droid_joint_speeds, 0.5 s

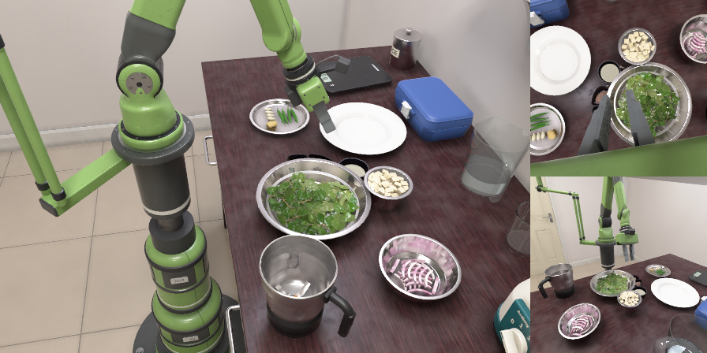R joints -43 21 138 48 -9 132, 284 238 168, 39 24 -89, 70 -70 12, 24. Camera 630 -501 771, -42 60 -68, 82 57 0

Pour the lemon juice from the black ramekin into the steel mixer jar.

[-0.34, 0.67, -0.29, -0.11, -0.61, 0.72, 0.77]
